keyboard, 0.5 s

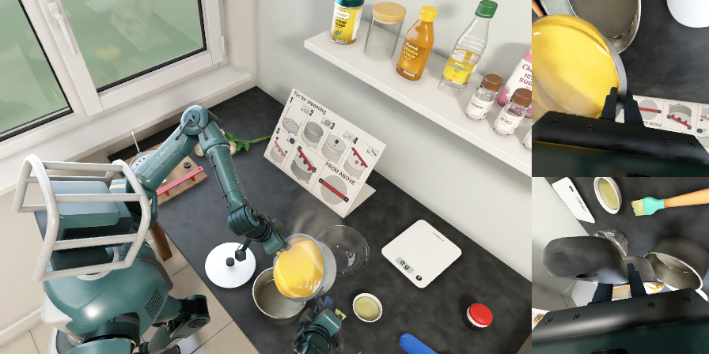R 153 923 390, 28 54 79, -61 74 -29, 25. L 62 925 571, 53 82 20, -43 6 90, 13. Base. Camera 1091, 1 75 67, 100 -1 0

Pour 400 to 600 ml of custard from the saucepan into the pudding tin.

R> a7 r2 s3 i3 l7 x25 L> a6 r1 s3 i3 l7 x13
